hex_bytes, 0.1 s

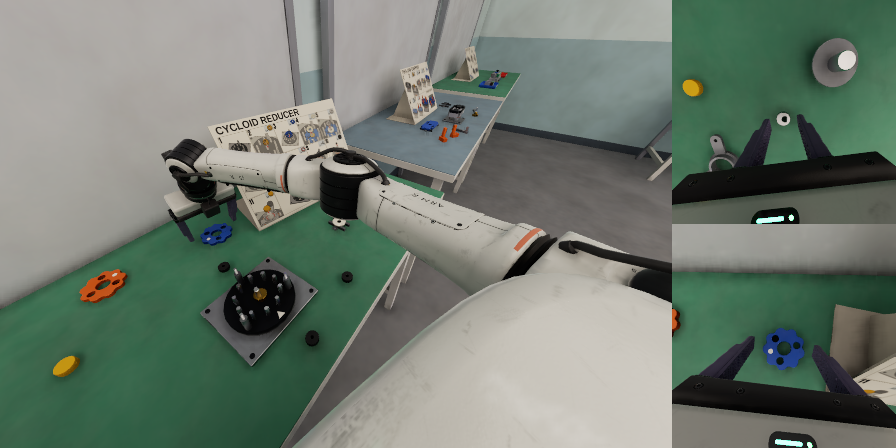R -346 424 461, -31 90 30, 71 0 71, 108. L -439 426 -50, 0 100 0, 68 0 -74, 49. Base. Camera 465, 0 67 74, 100 0 0

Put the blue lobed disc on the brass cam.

7DA8118518008008002808008008008008008009EC800800800
